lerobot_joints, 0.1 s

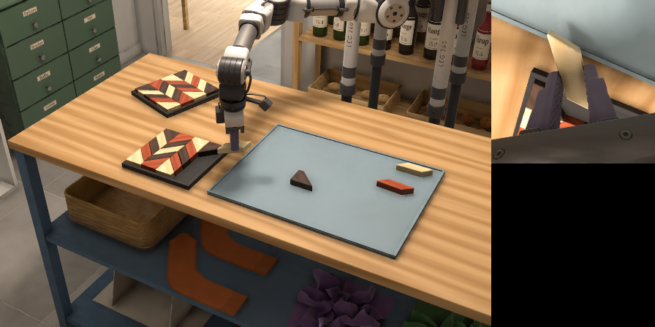R joints 50 98 -99 70 -81 91 -107, 826 -182 79, -10 -6 -99, 80 58 -12, 23. Torso joints 626. Base. Camera 2051 609 1009, -70 -43 -56, -51 86 -2
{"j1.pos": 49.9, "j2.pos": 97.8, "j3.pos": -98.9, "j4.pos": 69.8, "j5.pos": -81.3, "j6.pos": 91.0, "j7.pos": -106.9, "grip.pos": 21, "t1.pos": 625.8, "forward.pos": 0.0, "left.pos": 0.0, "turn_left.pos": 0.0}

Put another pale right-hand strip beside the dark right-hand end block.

{"j1.pos": 48.3, "j2.pos": 96.5, "j3.pos": -100.3, "j4.pos": 60.0, "j5.pos": -83.3, "j6.pos": 91.0, "j7.pos": -121.6, "grip.pos": 12, "t1.pos": 625.8, "forward.pos": 0.0, "left.pos": 0.0, "turn_left.pos": 0.0}
